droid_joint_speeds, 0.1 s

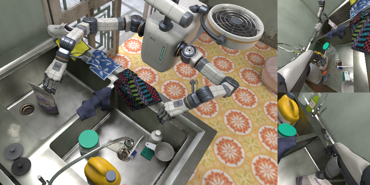R joints 92 40 -74 67 72 -62 2, 640 -220 329, 19 -12 -97, 92 38 13, 66, tips 15 6 125, 21 87 126, 4 88 125, -12 88 121, -28 90 109. L joints 69 82 -45 103 108 -73 -32, 430 298 342, 18 0 -98, -63 77 -12, 34, tips 15 -22 125, 21 -71 125, 4 -71 125, -12 -72 122, -27 -74 110. Torso joints 371. Camera 989 425 1232, -53 -28 -80, -60 79 12

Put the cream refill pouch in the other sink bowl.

[-0.04, -0.05, 0.18, -0.91, 0.26, -0.07, -0.47, 0.31, 0.000, 0.000, 0.000, 0.000, 0.000, 0.000, 0.000, 0.000, 0.000, 0.000, 0.000, 0.000, 0.000, 0.000, 0.000, -0.01, 0.01, 0.00, -0.01, 0.01, 0.01, -0.01, 0.64, 0.000, 0.000, 0.000, 0.000, 0.000, 0.000, 0.000, 0.000, 0.000, 0.000, 0.000, 0.000, 0.000, 0.000, 0.000, 0.000]
